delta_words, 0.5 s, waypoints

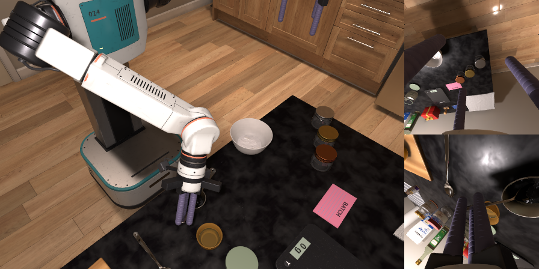R -48 690 333, -16 84 -52, -22 48 85, 16. L 310 418 853, 0 100 0, 73 0 68, 116. Camera 759, 0 74 67, 100 0 0

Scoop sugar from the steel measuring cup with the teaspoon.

R left 1 up 2 away 1 ccw 2 tipright 3 close 6 L down 1 tipaway 0
